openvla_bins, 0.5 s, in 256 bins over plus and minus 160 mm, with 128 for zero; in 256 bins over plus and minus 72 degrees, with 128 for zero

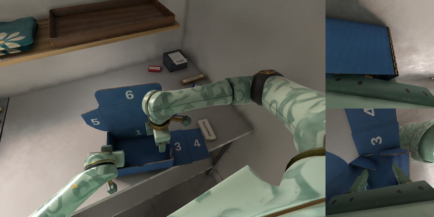R -10 118 595, 0 61 79, 20 77 -60, 69. L -205 178 615, -21 10 97, -98 3 -21, 17. Base. Camera 622, 0 -63 -78

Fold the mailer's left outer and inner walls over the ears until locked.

137 111 110 127 136 138 67 128 116 110 116 131 120 86 128 128 128
